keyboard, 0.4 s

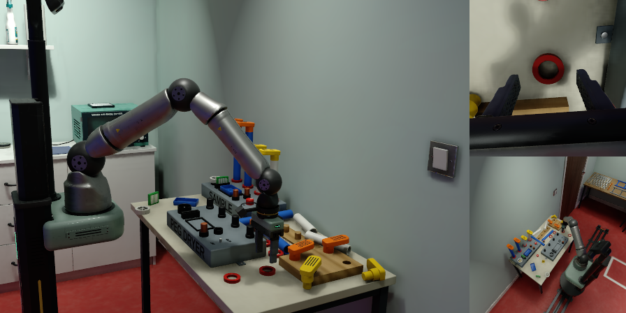R 106 600 1341, 0 100 1, -47 -1 88, 70. Base. Camera 662, 0 22 98, 100 -2 0

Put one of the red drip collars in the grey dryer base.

> d5 f41 w3
